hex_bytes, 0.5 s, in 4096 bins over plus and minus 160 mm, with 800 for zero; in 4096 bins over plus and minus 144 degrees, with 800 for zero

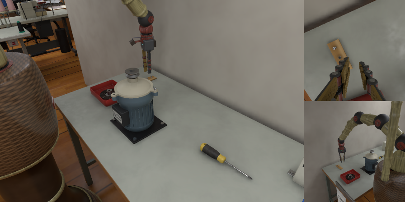R -45 522 1123, -1 100 -1, 31 -1 -95, 24. Base. Camera 623, -3 55 83, 100 5 0

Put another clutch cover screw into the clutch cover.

83F5D8A1E80680170FD12800800800
